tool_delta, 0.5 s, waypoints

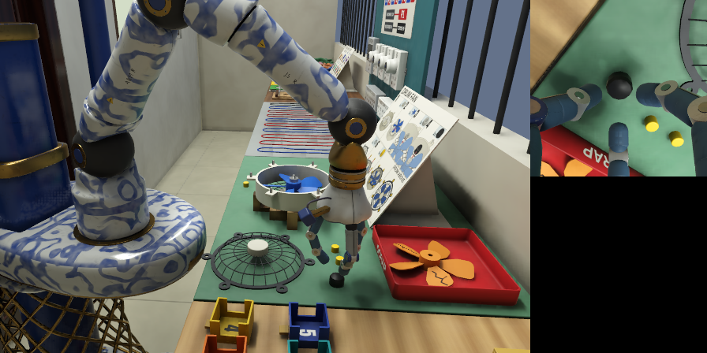R 136 403 602, 0 100 0, -16 0 99, 34, tips 0 -24 147, 22 13 147, -22 13 147. Base. Camera 1256, 0 38 93, 100 -1 0

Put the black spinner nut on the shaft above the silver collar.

R499501523500500499497t500501500i498499500m502499500 B500500500
